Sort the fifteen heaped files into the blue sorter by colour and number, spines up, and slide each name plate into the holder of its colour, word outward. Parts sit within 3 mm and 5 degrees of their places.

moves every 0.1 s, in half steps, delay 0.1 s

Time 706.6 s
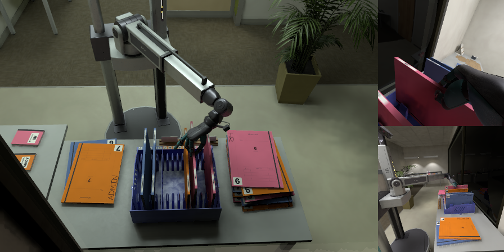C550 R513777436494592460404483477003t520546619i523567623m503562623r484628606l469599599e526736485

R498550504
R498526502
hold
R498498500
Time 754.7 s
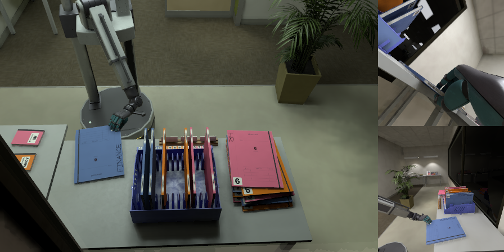C550 R405844525462554425477416451010t517540621i522565623m504565623r487563621l472576607e418823592

R490430497501504468500
R480398494493512459500
R470386493485520461500
R457382490481528466500
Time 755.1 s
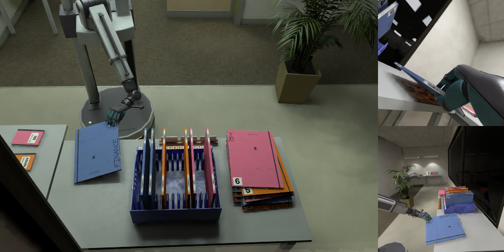C550 R402826524470557424454421459007t516541621i522563622m504563623r487561621l472576607e416804592

R445386487482536472500
R431394482490538473500t501522490
R421400479501536470500t501522490
R416414477513528465500t501522490i499490498
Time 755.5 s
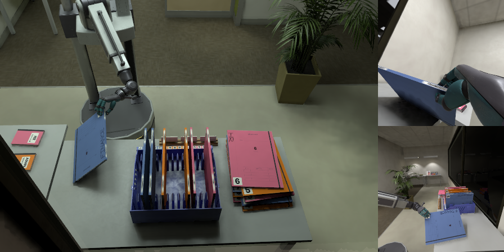C550 R388803522464559428430432479005t515543621i522563622m504562623r487560620l472576607e413782584

R412428476521520460500i499490497
R408442474524514456500t501522490i499488497
R404452474524512454500
R398464475522510454500
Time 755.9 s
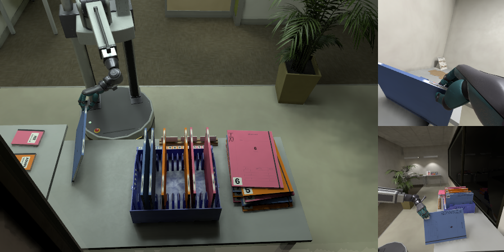C550 R370791517479579443410461480005t515543621i523563623m504562623r487560620l472576607e397757577

R394476475520506454500
R403486480515504459500
R425494484509502467500
R457498490504502482500
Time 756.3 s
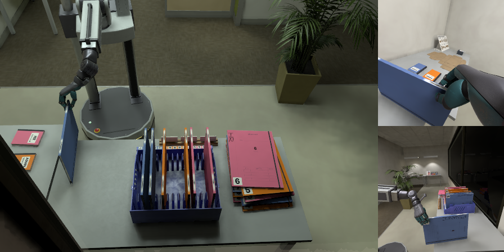C550 R352788514503588453402493480005t515543622i523564623m504562623r487560620l472576607e374744571

hold
R500500498502500500500
hold
hold
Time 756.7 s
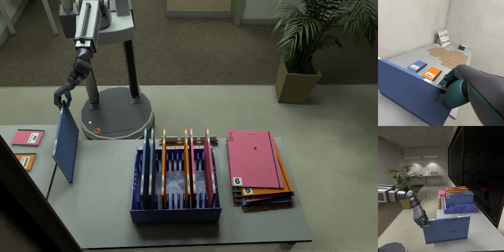C550 R350788514506588453402495480005t515543622i523564623m504562623r487560620l472576607e372743570

hold
hold
R498502500
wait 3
Rt500511495i499494498m500496498r500496499
Rt501500500i500501500m500501500r500501500
Rt500499500l500501500
hold
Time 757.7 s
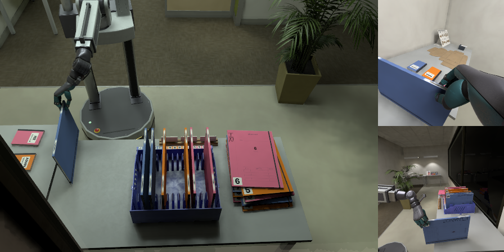C550 R350788514505588453402495480008t516541622i523566623m504564623r487561621l472576607e372743570

Rt499499500i500501500m500501500r500501500l500502500
Rl500502500
Rt500496500i500505500m500504500r500504500l500505499
Ri500504500l500503499
Rt500495500m500502500r500504499l500501500
Rt500493500i499500500l500498500
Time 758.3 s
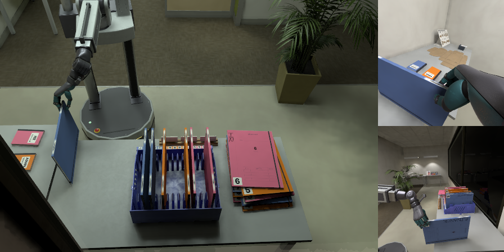C550 R350788514505588453402495480016t515537622i523570623m504567623r487565620l472580607e372743570

R505500484502500502500t500494500i499499500m500499500
R514500457503498506500t500495500i499498500l500497501
R522498432505496510500i500498500
R525498418507496513500i500497500m500499500l500497501
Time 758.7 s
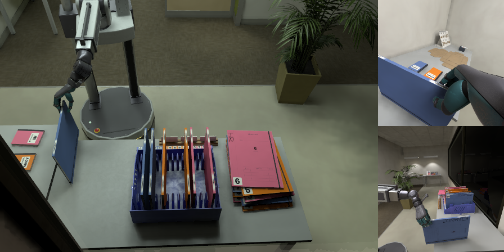C550 R352788506502590456403492478021t515531622i522568623m504567623r487567620l472578607e375744562

R527496414507496513500m500499500r501499500l501497500
R530496410507494513500i499498500m500499500l501497500
R527496418505494512500i499498500l500497500
R522496428505494510500l500497500
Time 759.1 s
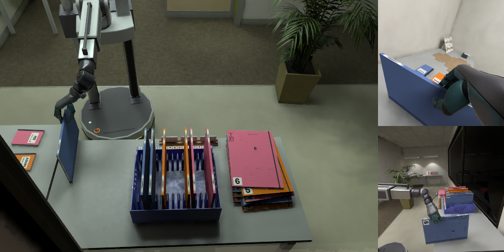C550 R357787489495592460405484474020t515531622i521566623m504565623r488566620l473574607e382744543

R516498449503496506500i500499500l500497500
R506500476l500497500
R501500494500500502500t500499500l500497500
hold
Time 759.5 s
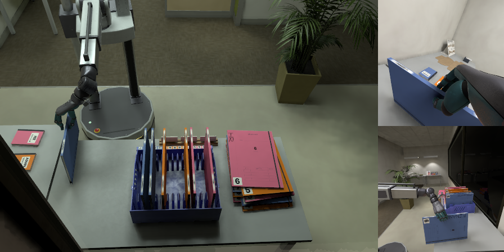C550 R359787482493592462406481473020t515530622i521565623m504565623r488566620l472570607e385744536

Rl500497500
hold
Rt503518497i500493499m500495500r500511500l501511499
Rt505528491r500517502l502516498
Ri500493499r500517501l502516498
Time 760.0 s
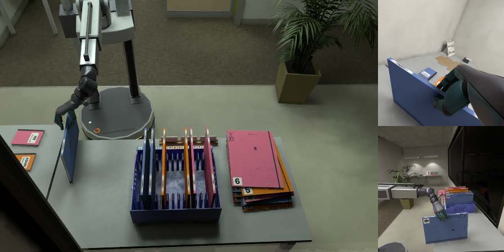C550 R359787482492592462406481473010t516537621i521562623m504563623r488571620l473573607e385744536

Rt505526486i500489498r499518500l499514497
Rt507535475m500498499r498518498l497510497
Rm500496499r498517497
Rt506533477i499487497m500494498r498517496l498505498
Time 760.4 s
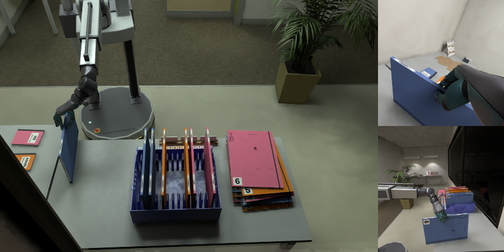C550 R359787482493592462406481473004t518545620i522565623m504563624r487594620l472591604e385744536

Rt505530478i499484496m500491497r499517495l498505498
Rm500487495r499517494l498505497
Rm501485493r499516492l498505497
Rm501484493r499516491l499505497
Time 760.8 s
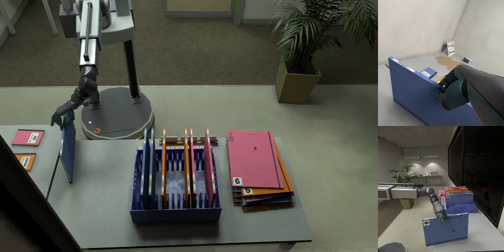C550 R359787482493592462406481473004t518546619i523566623m503563624r485615614l469596601e385744536

hold
hold
hold
hold
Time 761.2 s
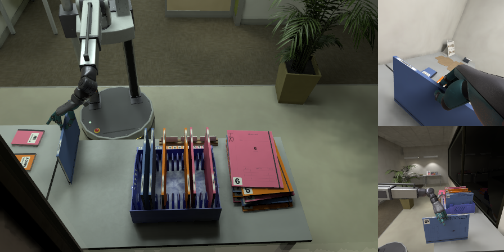C550 R359787482493592462406481473003t519546619i523566623m503561623r484628606l468600599e385744536

R498496502
R498494502
hold
hold
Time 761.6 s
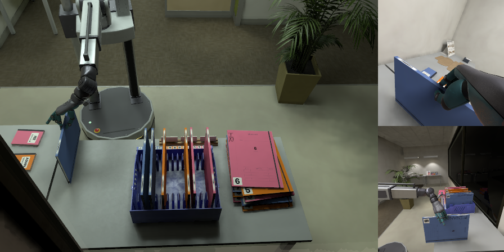C550 R359787482493592462406481473003t520546619i523566623m503561623r484628606l468601599e384744536

hold
R506470499
R514436499
R538408499
R560398497500502500500
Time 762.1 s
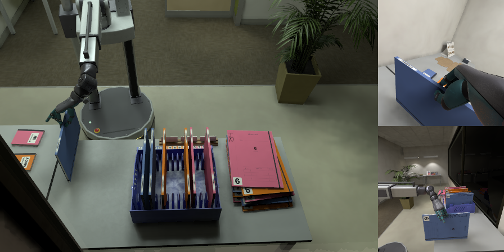C550 R361778482492592462406481473003t520545619i523566623m503561623r484628606l468601599e388735536

R575394494
R577394494498502500500
R577392494498502500500
R577392494500502500500
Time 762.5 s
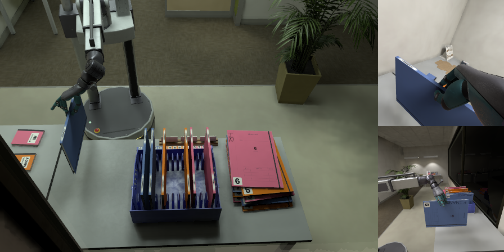C550 R377756481492592462405481474003t520545619i523566623m503561623r484628606l469601599e402716534

R577394494500502500500
R577394494500502500500
R579396495500502500500
R585402493500502500500
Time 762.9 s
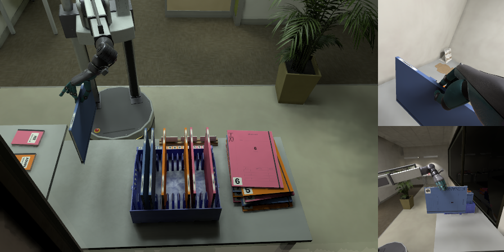C550 R393734480491592462405481476003t520545619i523566623m503561623r484628606l469601599e417697531

R599422492500504500500
R609446491
R601472492498502500500
R579488495
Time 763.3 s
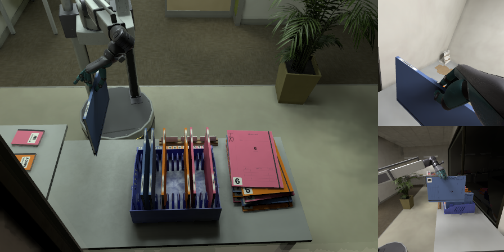C550 R415720478490592462404480478003t520545619i523566623m503560623r484628606l469601599e437686528

R545498496500502500500
hold
R498498500
R496498502500498500500
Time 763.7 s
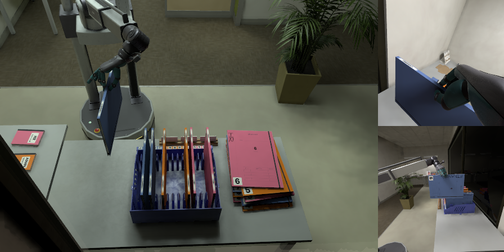C550 R423719478489592462404480479003t520545619i523566623m503560623r484628606l469601599e442686527

R498498500
hold
hold
hold
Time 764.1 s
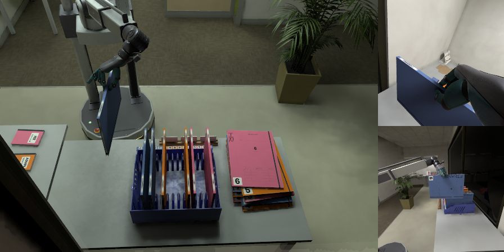C550 R423719478489592462404480479003t520545619i523566623m503560623r484628606l469601599e442686527

R496498500
R494498499
hold
hold
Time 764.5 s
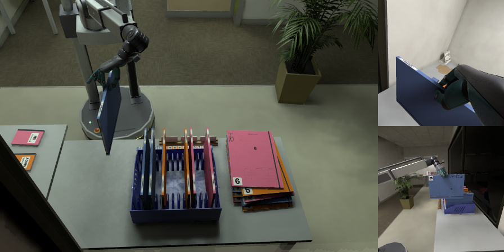C550 R423720478489592462404480479003t520545619i523566623m503560623r484628606l469601599e442686527

hold
B503501500
B511505500
B524511500
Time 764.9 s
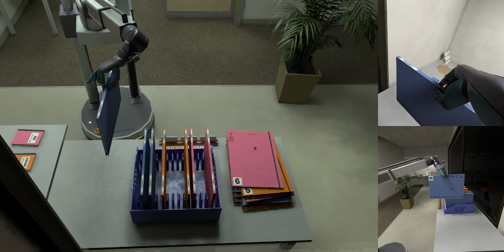C550 R423719477489592462404480479003t520545619i523566623m503560623r484628606l469601599e443686526

B536516500
B546520500
B552523500
B556524500
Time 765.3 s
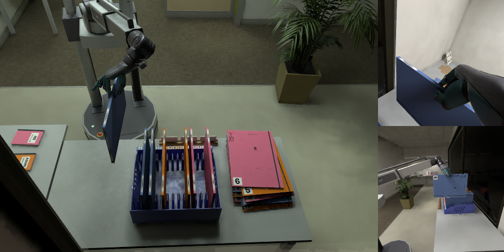C550 R434720462489592462404480479003t520545619i523566623m503560623r484628606l469601599e455686509

B557524500
B554523500
B547521500
B538517500
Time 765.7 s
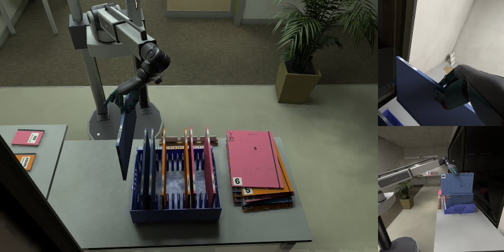C550 R449720442489592462404480479003t520545619i523566623m503560623r484628606l469601599e469686490

B527512500
B514506500
hold
hold
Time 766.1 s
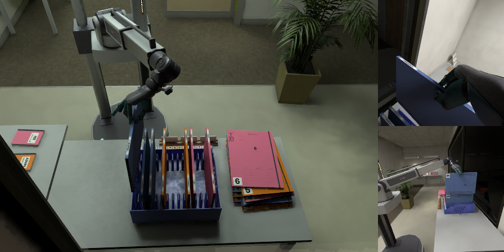C550 R455720434489592462404480479003t520545619i523566623m503560623r484628606l469601599e473686484

hold
hold
hold
hold
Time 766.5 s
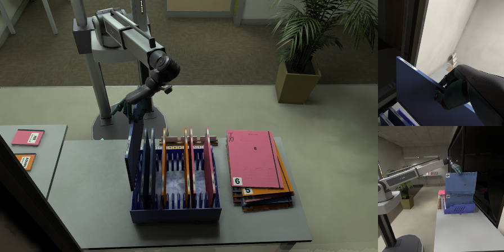C550 R455720434489592462404480479003t520545619i523566623m503560623r484628606l469601599e474686484

hold
hold
hold
hold
